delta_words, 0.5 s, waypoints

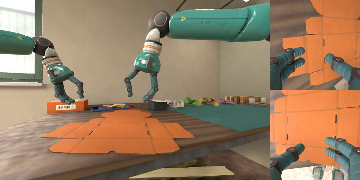R 12 18 335, -27 93 24, 96 27 7, 39, tips 0 -29 146, 12 27 147, -12 27 147. L -265 35 399, 43 88 19, 90 -41 -12, 39, tips 0 29 146, 12 -27 147, -12 -27 147. Base. Head 0 0. Camera 162, 0 0 100, 100 0 0

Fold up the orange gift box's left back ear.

R right 0 open 1t500500500i500500500m500500500 L right 8 up 12 away 13 tipaway 0 open 1t500500500i500500500m500500500 B500501500
